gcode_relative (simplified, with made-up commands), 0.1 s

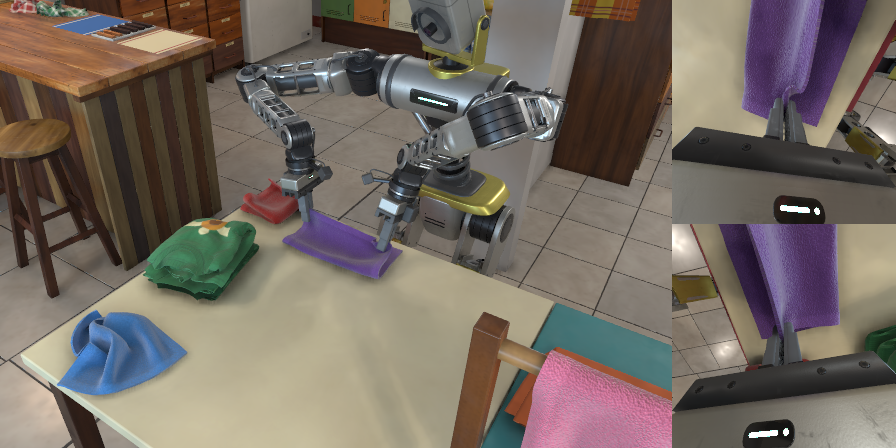R 311 -208 885, 4 14 -99, 100 7 5, 3. L 300 5 883, 33 -11 -94, -94 -6 -33, 4. Base. Camera 1223 538 1659, -67 -48 -56, -59 81 1

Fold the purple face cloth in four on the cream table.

T1 G91 G1 X-4.4 Y-0.2 Z-5.5 A0.0 B0.0 C0.0 S0.4
T2 G91 G1 X-4.1 Y-0.3 Z-4.2 A0.1 B-1.1 C0.0 S0.0
